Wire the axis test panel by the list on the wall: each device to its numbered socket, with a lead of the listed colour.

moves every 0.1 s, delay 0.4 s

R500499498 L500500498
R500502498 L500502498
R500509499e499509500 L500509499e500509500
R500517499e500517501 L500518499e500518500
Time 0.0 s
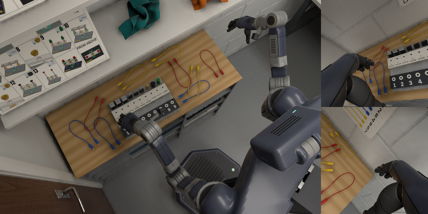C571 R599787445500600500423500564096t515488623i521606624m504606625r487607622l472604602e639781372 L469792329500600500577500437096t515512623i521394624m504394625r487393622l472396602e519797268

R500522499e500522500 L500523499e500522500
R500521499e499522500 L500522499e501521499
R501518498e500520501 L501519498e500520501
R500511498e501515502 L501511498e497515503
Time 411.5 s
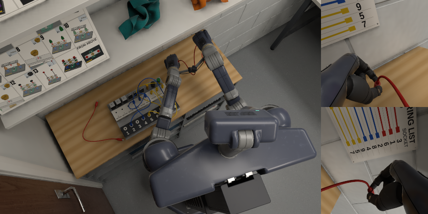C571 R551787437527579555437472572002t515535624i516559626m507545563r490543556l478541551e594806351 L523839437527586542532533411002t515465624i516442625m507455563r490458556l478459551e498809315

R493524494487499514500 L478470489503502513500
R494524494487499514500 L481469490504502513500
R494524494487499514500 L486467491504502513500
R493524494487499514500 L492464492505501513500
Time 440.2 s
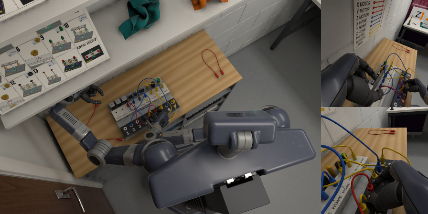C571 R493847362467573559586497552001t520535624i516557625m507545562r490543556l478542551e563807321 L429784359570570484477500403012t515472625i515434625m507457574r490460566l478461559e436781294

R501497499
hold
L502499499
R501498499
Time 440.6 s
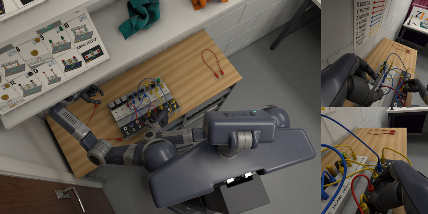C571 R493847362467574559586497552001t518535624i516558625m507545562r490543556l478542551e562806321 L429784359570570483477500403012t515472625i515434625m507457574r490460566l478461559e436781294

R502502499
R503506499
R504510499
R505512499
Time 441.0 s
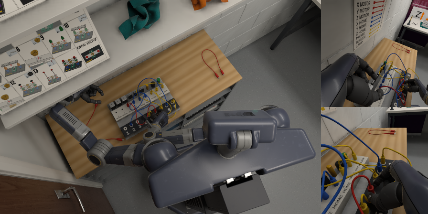C571 R492847362467574559586497552001t517535624i516558626m507545562r490543556l478542551e562806321 L429784359570570484477500403012t515472625i515434625m507457574r490460566l478461559e436781294

R505511500
R504509500
R502505500
R500501500
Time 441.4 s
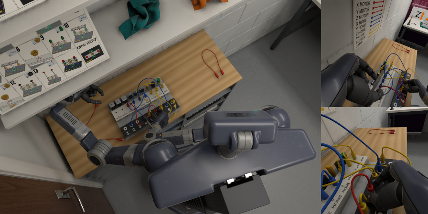C571 R493848362466573560586497551001t520535624i516557625m507545562r490543556l478542551e562806321 L429784359570570484477500403012t515472625i515434625m507457574r490460566l478461559e436781294

hold
R501502500
hold
hold
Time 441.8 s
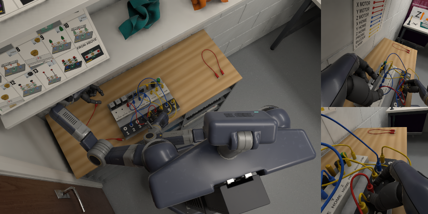C571 R493848362467573560586497552001t520535624i516557625m507545562r490543556l478542551e562807321 L429784359570570484477500403012t515472625i515434625m507457574r490460566l478461559e436781295

Ri505475488
Rt498516494i503483493m500499503r500498502l500499501
Rt496502499i500498498m500497505r500496504l501499503
Rt496494500i499507500m499500507r500499506l501498508
Rt495492500i499508500m499500505r500499505l500498505
Rt496492500i499508500m500500503l500499503
Ri500504500m500500502r500500502l500500502
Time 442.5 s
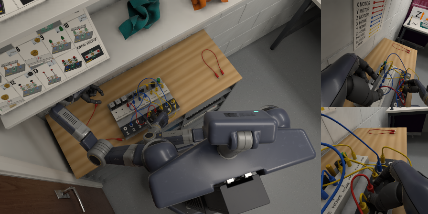C571 R493847362467573559586497551001t519535624i516558626m507545563r490543556l478542551e562806321 L429784359570570484477500403012t515472625i515434625m507457574r490460566l478461559e436781294

Rt497495501m500500502r500500502
R502500499t496495501m500500502r500500502
R502495497m500500502r500500502l501500501
R503489495m500500502r500500502
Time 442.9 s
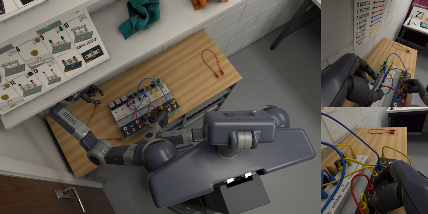C571 R492848362467573559586497551009t517530624i515565625m506544570r490540562l478539557e562806321 L429784359570570484477500403012t515472625i515434625m507457574r490460566l478461559e436781294

R504481493i500499500m500500502
R505475492t499500500
R506469492t500501500e503502492
R506465491t501501500e502502486
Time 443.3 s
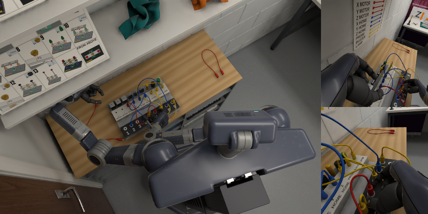C571 R493847361467574559586497551014t514526624i515566625m506544572r490540564l479539559e562807321 L429784359570570484477500403012t515472625i515434625m507457574r490460566l478461559e436781294

R506461490t502502500e499501484
R506458490t503502500e496499482
R506457490t502502500e495497474
R506461491e494495470
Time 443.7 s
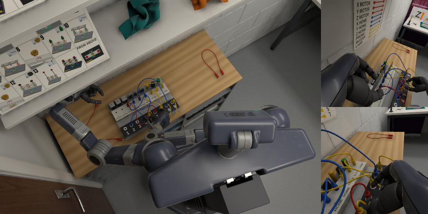C571 R494837358467574559585497552015t512525624i515566625m507543574r490540566l479539559e564808320 L429784359570570484477500403012t515472625i515434625m507457574r490460566l478461559e436781294

R505477494e496496480
hold
hold
hold
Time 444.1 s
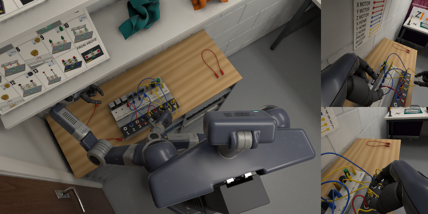C571 R497819354467574559585497552013t515527625i515566625m507544574r490540566l479539559e563807311 L429784359570570483477500403012t515472625i515434625m507457574r490460566l478461559e436781294

hold
R517497509500498500500e514507497
R534495519500496500500e529515501
R542495524500495501500e536517507
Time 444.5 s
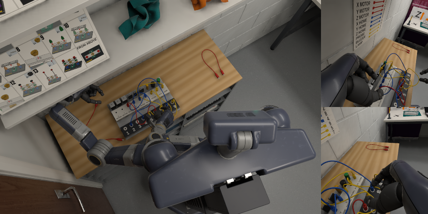C571 R498813353467574559586497552012t515528624i515566625m507544574r490540566l479539559e562807306 L429784359570570484477500403012t515472625i515434625m507457574r490460566l478461559e436781294

R542495525501495501500 L505499500
R541495525501496500500 L517499500e502505491
R540495524500496499500 L531499500e504510483
R540495523500496500500 L541499500e505511478
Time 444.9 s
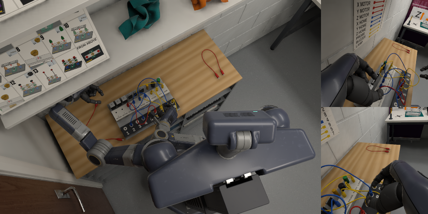C571 R504812357465574558584497554012t515528624i515566625m507544574r490540566l479539559e568810306 L429784359570570484477500403012t515472625i515434625m507457574r490460566l478461559e436781294

R540495523501496500500 L546499500e504508476
R540495524501496500500 L547499500e505508480
R537496522500496500500 L543500500e508511489
R524497513 L527499500e506509496
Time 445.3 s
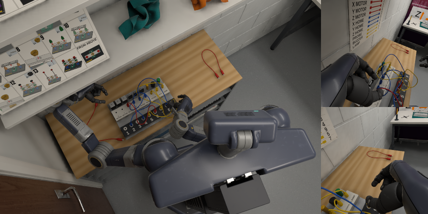C571 R522810368461574555580497560012t515528624i515566625m507544574r490540566l479539559e584815310 L435784359570570483477500403012t515472625i515434625m507457574r490460566l478461559e437783291

L510499500
R500499500501500500500
R499500499
hold
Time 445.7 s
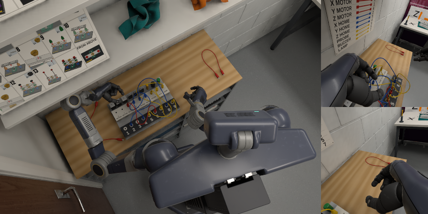C571 R538808378457574552576497565012t515528624i515566625m507544574r490540566l479539559e600817311 L455784360569570483476500403012t515472625i515434625m507457574r490460566l478461559e439788283

hold
B500497500
B501492501
B502485503
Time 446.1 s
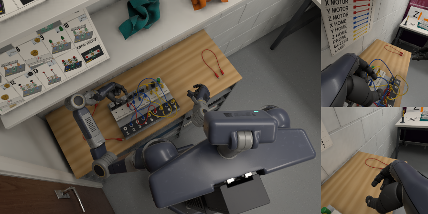C571 R540808380457573552575497566012t515528624i515566625m507544574r490540566l479539559e601817311 L457784360570570484477500403012t515472625i515434625m507457574r490460566l478461559e440789282

B503479504
B504474505
B505469506
B505463507
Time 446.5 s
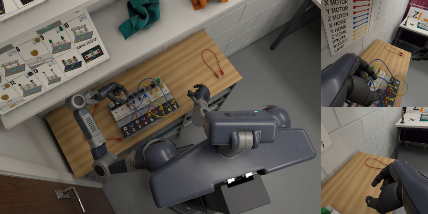C571 R541808380457573553575497566012t515528624i515566625m507544574r490540566l479539559e603817312 L458784360570570484477501403012t515472625i515434625m507457574r490460566l478461559e441789283

B506458508
B507453508
B507449509
B508445510
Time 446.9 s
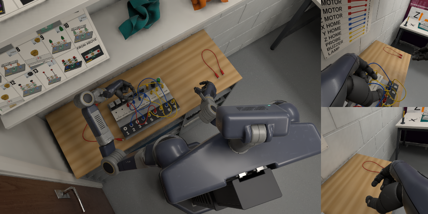C571 R550808385456573552574497567012t515528624i515566625m507544574r490540566l479539559e612817317 L467784364570570485478500402012t515472625i515434625m507457574r490460566l478461559e451789286

B509441511
B509438512
B509435512
B510432512
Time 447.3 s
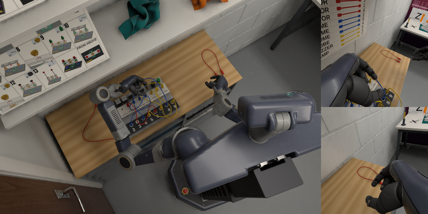C571 R565808393455573551572497569012t515528624i515566625m507544574r490540566l479539559e630817327 L483784370570570486481500402012t515472625i515434625m507457574r490460566l478461559e469789292

B510430513
B510429513
B511428513
B511428513
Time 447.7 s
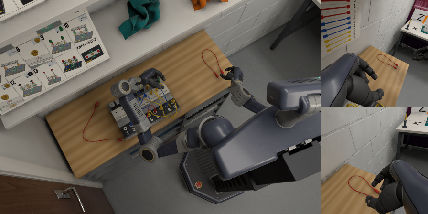C571 R586808405453573549570497571012t515528624i515566625m507544574r490540566l479539559e652817342 L504784379571570489484500401012t515472625i515434625m507457574r490460566l478461559e493789301

B511428514
B510428514
B510428513
B510430512
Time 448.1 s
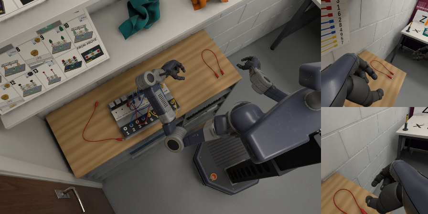C571 R609808420451573547567497574012t515528624i515566625m507544574r490540566l479539559e678817359 L529784390571570492488500401012t515472625i515434625m507457574r490460566l478461559e521789312

B510432512
B510434512
B510437512
B509441511
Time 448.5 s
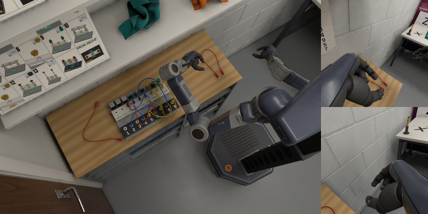C571 R632808435449573545564497577012t515528624i515566625m507544574r490540566l479539559e703817378 L553784403572570495492500400012t515472625i515434625m507457574r490460566l478461559e548789324

B508444510
B507448510
B507453509
B506457508
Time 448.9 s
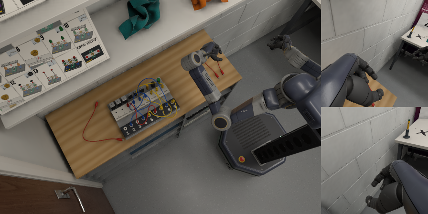C571 R653808451448573543561497579012t515528624i515566625m507544574r490540566l479539559e726817396 L575784416572570497496500400012t515472625i515434625m507457574r490460566l478461559e573789337

B505462507
B504467506
B504473505
B503479504
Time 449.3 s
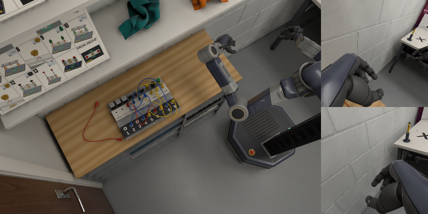C571 R669808464446573542559497581012t515528624i515566625m507544574r490540566l479539559e743817411 L592784426572570499499500400012t515472625i515434625m507457574r490460566l478461559e592789347

B502485503
B501490502
hold
hold
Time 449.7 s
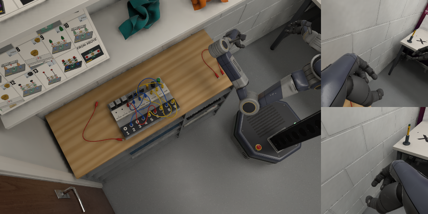C571 R679808472446573541557497582012t515528624i515566625m507544574r490540566l479539559e754817420 L603784433572570501501500400012t515472625i515434625m507457574r490460566l478461559e604789354

hold
hold
hold
hold
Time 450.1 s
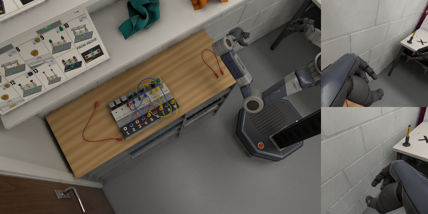C571 R682808475445573540557497582012t515528624i515566625m507544574r490540566l479539559e758817424 L606784435572570501501500400012t515472625i515434625m507457574r490460566l478461559e608789356

L499511498500497503500
L496523496500493506500
L496523496499489509500
L498518497498487511500
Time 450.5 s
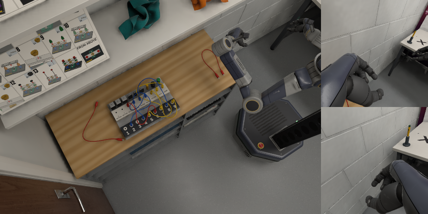C571 R681808474445573540557497582012t515528624i515566625m507544574r490540566l479539559e758817423 L606784435572570501501500400012t515472625i515434625m507457574r490460566l478461559e608789356

L499516497498486512500
L499515497498485513500
L499513498497485512500
L500513498496486512500e517509492
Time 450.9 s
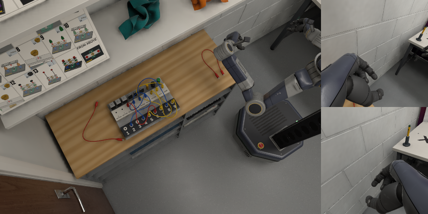C571 R681808475445573540557497582012t515528624i515566625m507544574r490540566l479539559e758817423 L604791434566575507511500401012t515472625i515434625m507457574r490460566l478461559e613793353

L500513498495486512500
L500512498494486511500
L500512499494486510500
L500512499494486510500
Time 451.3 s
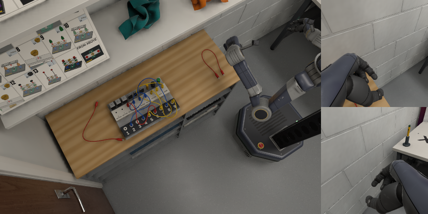C571 R682808474445573540557497582012t515528624i515566625m507544574r490540566l479539559e758817423 L602799434549586517532501405012t515472625i515434625m507457574r490460566l478461559e622799349

L500512499493486511500
L500511500492486510500
L500511500492486509500
L500511500492486509500
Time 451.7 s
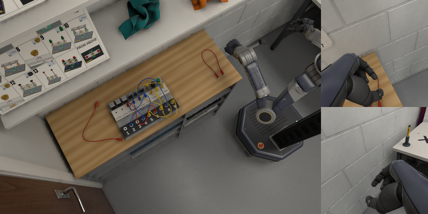C571 R681808474445573540557497582012t515528624i515566625m507544574r490540566l479539559e758817423 L601805433530594518552500414012t515472625i515434625m507457574r490460566l478461559e629803347

L499511499491486509500
L499511499490485508500e494500509
L499511500490485508500e490498511
L499512500490486507500e488498514
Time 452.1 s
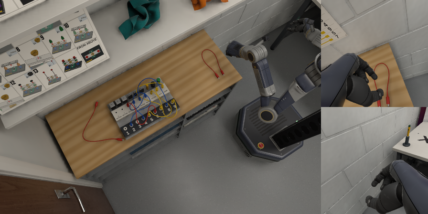C571 R682808475445573540557497582012t515528624i515566625m507544574r490540566l479539559e758817423 L599811433513598512569500427012t515472625i515434625m507457574r490460566l478461559e634807349

L499512500489486506500e487497517
L499512500489486506500e486496519
L498512501489486506500
L498512501488486505500
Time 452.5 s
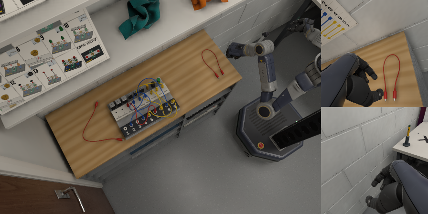C571 R682808475445573540557497582012t515528624i515566625m507544574r490540566l479539559e758817423 L598816432500600499583500444012t515472625i515434625m507457574r490460566l478461559e633807353

L498512501488486504500
L498512500489486503500
L497510501490487502500e498498525
L498509502491488502500e522512529
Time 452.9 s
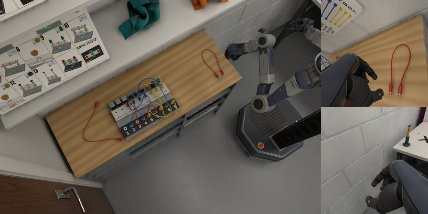C571 R682808475445573540557497582012t515528624i515566625m507544574r490540566l479539559e758817423 L597821432493598482593500463012t515472625i515434625m507457574r490460566l478461559e627806361

L498511501491489501500e540520532
L499513499489489500500e541516532
L498513498489488501500e533508531
L497515498488487501500e526503532
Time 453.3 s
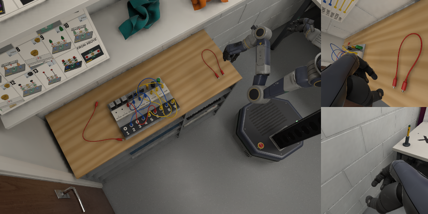C571 R682808475445573540557497582012t515528624i515566625m507544574r490540566l479539559e758817423 L595826432494593465599500484012t515472625i515434625m507457574r490460566l478461559e623804372

L495516499488486499500e519498533
L495516500488486498500e513493533
L495517500489486498500e507489532
L496518499489486498500e501486531
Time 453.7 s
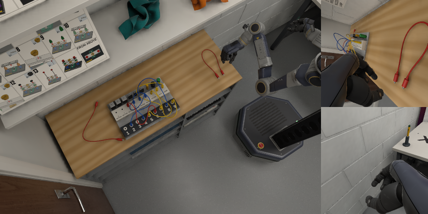C571 R682808475445573540557497582012t515528624i515566625m507544574r490540566l479539559e758817423 L594831432501587450600500502012t515472625i515434625m507457574r490460566l478461559e639810386

L496520499489487498500e495483530
L497524500492490497500e492483525
L498524499495493498500
L500514499
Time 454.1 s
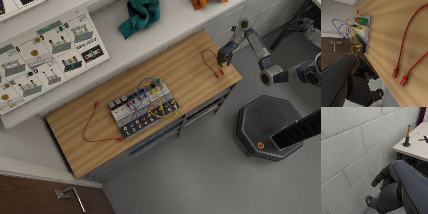C571 R682808475445573540557497582012t515528624i515566625m507544574r490540566l479539559e758817423 L592838431515576437597499523012t515472625i515434625m507457574r490460566l478461559e645808400

L501504499499499500500
L501500499500500500500
L501499499
hold
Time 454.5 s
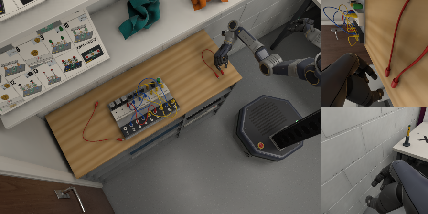C571 R682808475445573540557497582012t515528624i515566625m507544574r490540566l479539559e758817423 L591848431529566431592500538012t515472625i515434625m507457574r490460566l478461559e642801411

L501501500
L504507500
L506513501
L504516500
